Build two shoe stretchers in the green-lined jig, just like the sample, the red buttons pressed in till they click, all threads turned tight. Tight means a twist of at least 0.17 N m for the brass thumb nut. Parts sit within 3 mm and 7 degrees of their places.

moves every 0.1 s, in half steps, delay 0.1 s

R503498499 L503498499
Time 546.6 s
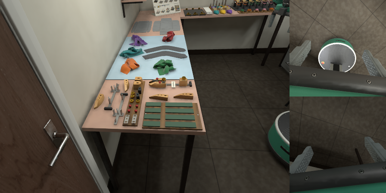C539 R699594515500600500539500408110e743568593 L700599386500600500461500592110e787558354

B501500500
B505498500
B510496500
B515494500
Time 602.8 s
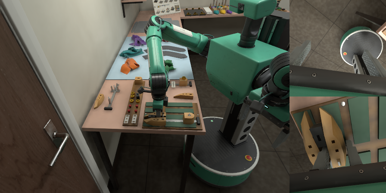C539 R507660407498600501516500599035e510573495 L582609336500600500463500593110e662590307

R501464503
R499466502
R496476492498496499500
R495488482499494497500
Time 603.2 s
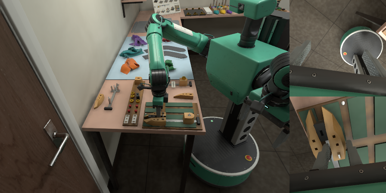C539 R507654407498600500516500599035e512570497 L582609336500600500463500593110e662590307

R495496477501492498500
R494500479500492500540
R497500489500496500540
R501500498500500500537
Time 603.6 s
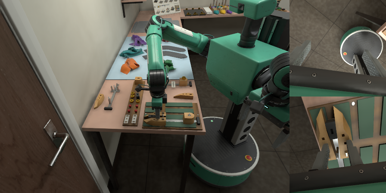C539 R506653402499600500510500599047e511572493 L582609336500600500463500593110e662590307

hold
R501500503
R501508503
R501516503
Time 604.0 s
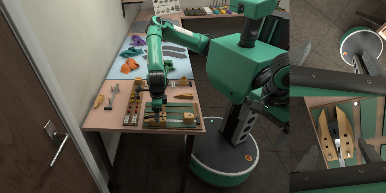C539 R506653402499600500510500599084e512572492 L582609336500600500463500593110e662590307

R501516503
R501512503
R501506503
hold
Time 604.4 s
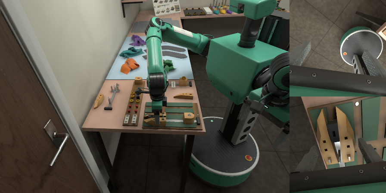C539 R506656402499600500510500599084e511574492 L582609336500600500463500593110e662590307

hold
R499498502498500499488
hold
hold
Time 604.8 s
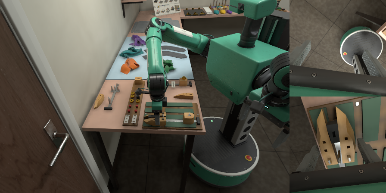C539 R506657402499600500510500599074e511574492 L582609336500600500463500593110e662590307

hold
R501500503499500502507
hold
hold
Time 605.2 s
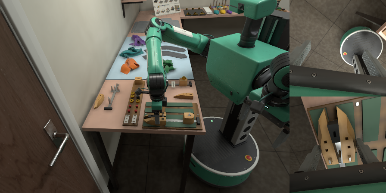C539 R505657402499600500510500599081e511574492 L582609336500600500463500593110e662590307

hold
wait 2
R501488503
R501478503
R499462502
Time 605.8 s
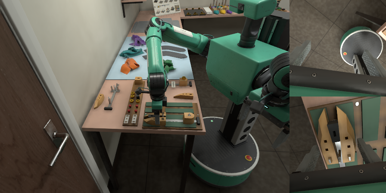C539 R506655402499600500510500599080e511574492 L582609336500600500463500593110e662590307

R493450502500500500495
R465450506
R434460509
R415478511
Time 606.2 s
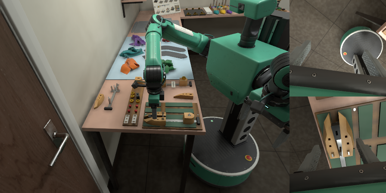C539 R500646402499600500510500599075e512571494 L582609336500600500463500593110e662590307

R410494512
R415508511e492524487
R428518509e491528482
R448530507
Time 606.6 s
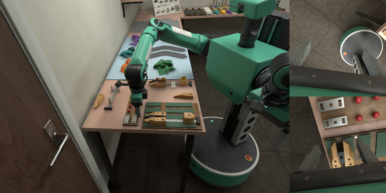C539 R481645404499600500510500599075e510575494 L581609336500600500463500593110e662590307

R464540508
R479536506
R493526502
R499512502
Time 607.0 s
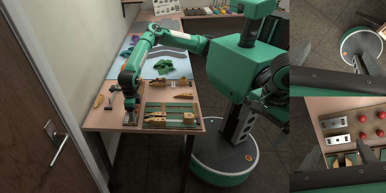C539 R474653405499600500510500599075e507581492 L581609336500600500463500593110e662590307

hold
hold
hold
R504506501502500501500
R504512501
